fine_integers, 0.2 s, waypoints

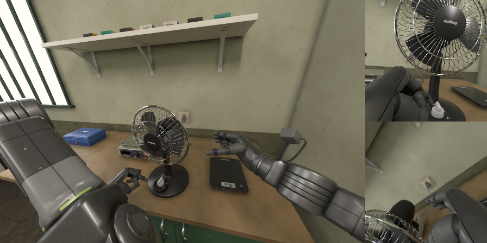R 330 330 285, -54 83 -11, 84 55 2, 96, tips 15 -11 123, 21 104 125, 4 104 125, -13 105 121, -28 103 103. L 117 500 94, 84 -27 -47, -52 -65 -56, 0, tips 21 -44 81, 17 -48 124, 7 -43 74, -10 -40 66, -23 -39 60. Camera 67 83 505, 48 80 -37, 85 -53 -4
32991,33001,28535,-8128,-15394,-7613,9600,1487,-1068,12346,2089,10354,12497,367,10438,12549,-1257,10463,12132,-2806,10337,10282,11723,49964,9443,-22380,12027,-14993,0,2096,-4427,8072,1719,-4773,12448,656,-4313,7397,-1033,-3979,6626,-2256,-3899,5964

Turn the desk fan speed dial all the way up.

32986,33020,28537,-8133,-15390,-7610,9600,1515,-1128,12351,2168,10319,12489,361,10428,12551,-1249,10443,12122,-2797,10349,10281,11466,48260,9374,-21426,13114,-13432,0,2135,-4419,8075,1735,-4784,12486,658,-4312,7385,-1035,-3979,6615,-2238,-3911,5981
